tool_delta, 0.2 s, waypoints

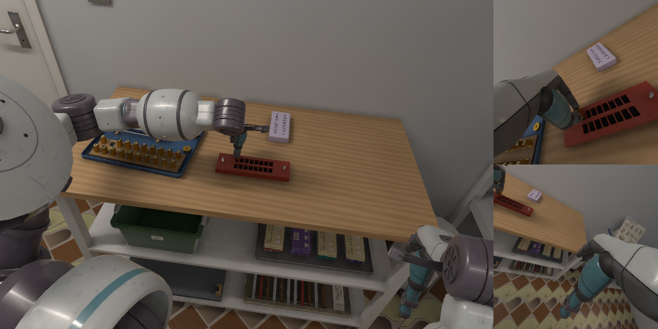R 355 594 328, 0 100 0, 43 0 90, 119, tips 21 -13 152, 30 130 154, 6 130 155. L 15 765 867, 2 100 1, -1 1 -100, 1, tips 21 -43 153, 24 -74 155, 9 -56 78. Base. Camera 831, 4 69 72, 100 -6 0

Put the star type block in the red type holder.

R500500500t500500500 L499500504499501500499t503483495i503517494m500500500 B500500500
